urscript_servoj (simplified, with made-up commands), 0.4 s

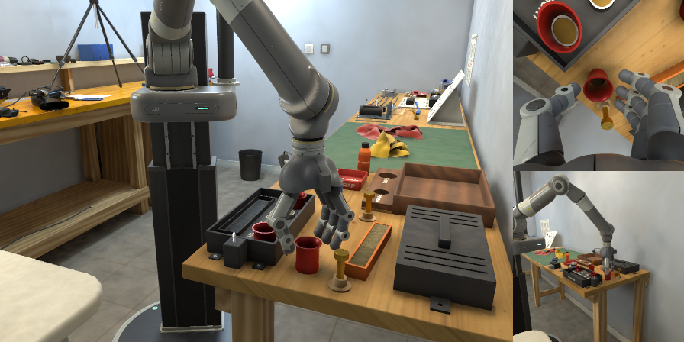R joints -12 53 27 93 -43 48 -69, 559 319 67, -1 3 -100, -35 94 3, 63, tips 0 -44 176, 30 43 178, 0 42 178, -30 42 178. Torso joints 905. Base. Camera 1283 177 440, -95 5 -30, 6 100 0
servoj([-0.2082, 0.9281, 0.4770, 1.6266, -0.7554, 0.8296, -1.2117])
rq_move(149)
set_thumb([0.000, -0.044, 0.176])
set_index([0.030, 0.043, 0.178])
set_middle([0.000, 0.042, 0.178])
set_ring([-0.030, 0.042, 0.178])
set_torso([0.905])
set_base([0.000, 0.000, 0.0000])

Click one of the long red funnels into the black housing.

rq_move(189)
set_thumb([0.000, -0.033, 0.176])
set_index([0.030, 0.027, 0.178])
set_middle([0.000, 0.032, 0.178])
set_ring([-0.030, 0.027, 0.178])
set_base([0.000, 0.000, -0.0004])
